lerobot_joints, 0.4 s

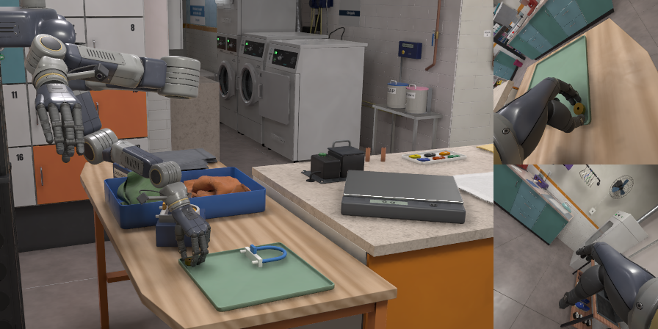R joints 37 90 75 123 -44 -86 -75, 82 -629 424, 0 -34 -94, 14 -93 34, 96, tips 15 -12 123, 21 106 124, 4 106 125, -13 107 122, -28 104 102. L joints -42 31 -22 51 13 -44 -2, 382 -245 22, 0 1 -100, -48 88 1, 28, tips 15 -26 124, 24 -68 126, 6 -69 125, -10 -40 67, -22 -39 60. Torso joints 706. Base. Camera 48 -1781 699, 29 92 -26, 95 -30 1
{"right_j1.pos": 36.5, "right_j2.pos": 90.2, "right_j3.pos": 75.4, "right_j4.pos": 123.1, "right_j5.pos": -43.5, "right_j6.pos": -85.6, "right_j7.pos": -75.5, "right_grip.pos": 100, "right_thumb_x.pos": 15.0, "right_thumb_y.pos": -12.0, "right_thumb_z.pos": 123.1, "right_index_x.pos": 21.1, "right_index_y.pos": 105.7, "right_index_z.pos": 124.2, "right_middle_x.pos": 4.0, "right_middle_y.pos": 106.3, "right_middle_z.pos": 125.3, "right_ring_x.pos": -12.5, "right_ring_y.pos": 106.7, "right_ring_z.pos": 121.6, "right_little_x.pos": -28.1, "right_little_y.pos": 104.4, "right_little_z.pos": 102.2, "left_j1.pos": -41.9, "left_j2.pos": 31.3, "left_j3.pos": -22.3, "left_j4.pos": 51.2, "left_j5.pos": 12.8, "left_j6.pos": -43.9, "left_j7.pos": -2.4, "left_grip.pos": 29, "left_thumb_x.pos": 15.3, "left_thumb_y.pos": -25.9, "left_thumb_z.pos": 124.0, "left_index_x.pos": 23.5, "left_index_y.pos": -68.4, "left_index_z.pos": 125.8, "left_middle_x.pos": 6.4, "left_middle_y.pos": -68.6, "left_middle_z.pos": 125.5, "left_ring_x.pos": -9.9, "left_ring_y.pos": -40.1, "left_ring_z.pos": 66.5, "left_little_x.pos": -21.5, "left_little_y.pos": -39.1, "left_little_z.pos": 59.8, "t1.pos": 705.7, "forward.pos": 0.0, "left.pos": 0.0, "turn_left.pos": 0.0}

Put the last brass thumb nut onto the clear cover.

{"right_j1.pos": 36.5, "right_j2.pos": 90.2, "right_j3.pos": 75.4, "right_j4.pos": 123.1, "right_j5.pos": -43.5, "right_j6.pos": -85.6, "right_j7.pos": -75.5, "right_grip.pos": 100, "right_thumb_x.pos": 14.9, "right_thumb_y.pos": -12.0, "right_thumb_z.pos": 123.1, "right_index_x.pos": 21.1, "right_index_y.pos": 105.6, "right_index_z.pos": 124.2, "right_middle_x.pos": 3.9, "right_middle_y.pos": 106.3, "right_middle_z.pos": 125.3, "right_ring_x.pos": -12.6, "right_ring_y.pos": 106.7, "right_ring_z.pos": 121.6, "right_little_x.pos": -28.2, "right_little_y.pos": 104.3, "right_little_z.pos": 102.2, "left_j1.pos": -41.9, "left_j2.pos": 31.3, "left_j3.pos": -22.3, "left_j4.pos": 51.2, "left_j5.pos": 12.8, "left_j6.pos": -43.9, "left_j7.pos": -2.4, "left_grip.pos": 5, "left_thumb_x.pos": 15.2, "left_thumb_y.pos": -30.0, "left_thumb_z.pos": 124.0, "left_index_x.pos": 23.7, "left_index_y.pos": -62.1, "left_index_z.pos": 125.1, "left_middle_x.pos": 6.4, "left_middle_y.pos": -62.9, "left_middle_z.pos": 124.8, "left_ring_x.pos": -10.0, "left_ring_y.pos": -40.0, "left_ring_z.pos": 66.8, "left_little_x.pos": -21.2, "left_little_y.pos": -38.8, "left_little_z.pos": 60.2, "t1.pos": 705.7, "forward.pos": 0.0, "left.pos": 0.0, "turn_left.pos": 0.0}
